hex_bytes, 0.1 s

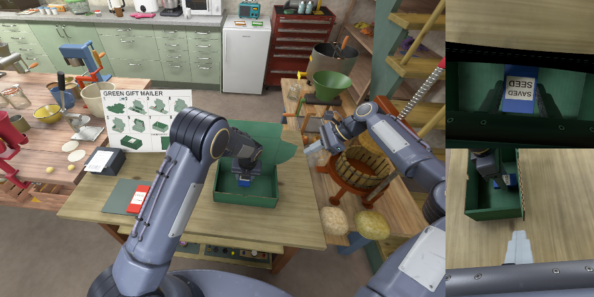R 322 553 506, -58 81 8, 13 0 99, 0. L 93 701 489, 2 99 17, 99 0 -13, 49. Base. Head 11 47. Camera 741, 0 73 69, 100 0 0

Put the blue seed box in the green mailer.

800800800800800800FFF7F580785980A8168026B3800800800800800
